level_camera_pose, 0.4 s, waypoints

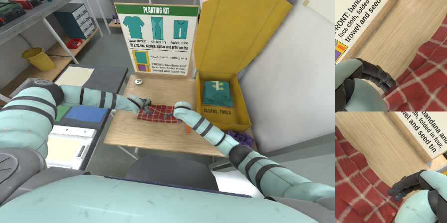R 53 615 369, 0 100 -1, 1 1 100, 60, tips 13 3 105, 18 76 106, 4 76 105. L -129 617 402, 0 100 -1, -23 -1 -97, 50, tips 13 -8 104, 18 -71 105, 4 -71 105. Base. Head 7 55. Camera 1442, 0 85 53, 100 1 0
R513654342500600499501501600060t500500500i500500500m500500500 L468654350500600499477499403050t500500500i500500500m500500500 B500500500 E500500

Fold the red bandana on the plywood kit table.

R513657346500600499502501600060m500501500 L471657355500600499478499402050i500499500
